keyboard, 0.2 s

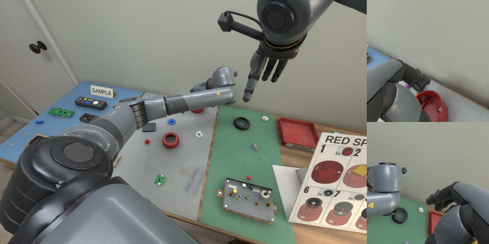R 187 229 337, 0 100 0, 57 0 82, 96, tips 17 -13 122, 29 106 123, 6 107 125, -18 107 121. L 102 497 599, 10 99 11, 73 0 -68, 94, tips 17 9 123, 29 -102 125, 6 -102 125, -13 -41 67. Base. Camera 1387, 0 74 67, 100 0 0

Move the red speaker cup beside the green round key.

L> a17 f6 x1
